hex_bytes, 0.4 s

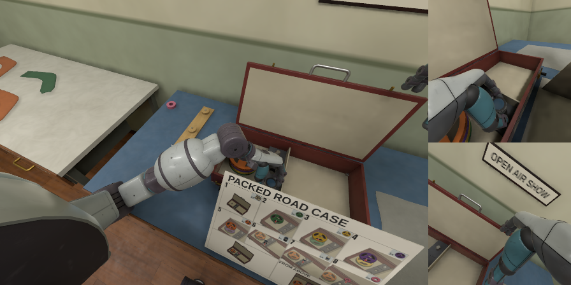R 462 238 304, 0 100 0, 39 0 92, 119, tips 21 -14 152, 30 130 154, 6 130 155. L 208 584 263, 19 89 -41, -90 -1 -45, 38, tips 22 -27 153, 30 -86 155, 5 -87 155. Base. Head 23 52. Camera 654, 0 79 62, 100 0 0

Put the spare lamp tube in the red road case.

80080080080080080000080080080080080080080080080087D7FE6FC80080080099A8008228068007D680080C7E3801800800800800800
